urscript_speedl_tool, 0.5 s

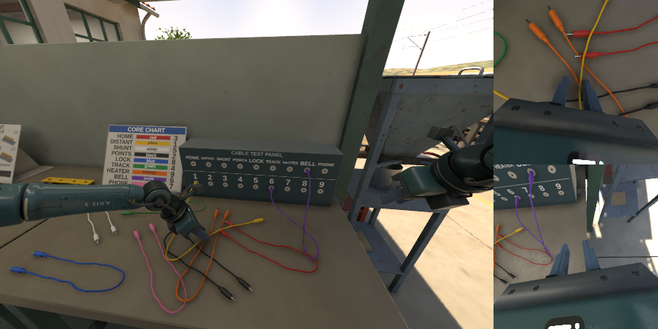R 336 240 322, -2 81 59, 100 -1 5, 26. L -141 438 405, 40 88 24, 53 -1 -85, 26. Base. Camera 466, 0 43 90, 100 0 0

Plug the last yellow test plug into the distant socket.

speedl(in_tool([0.000, 0.000, 0.000, 0.00, 0.00, 0.00]), a=5) # right
rq_move(196) # right
speedl(in_tool([0.102, -0.001, -0.108, 0.01, 0.23, 0.00]), a=5) # left
rq_move(195) # left
set_base([0.000, 0.000, 0.000])
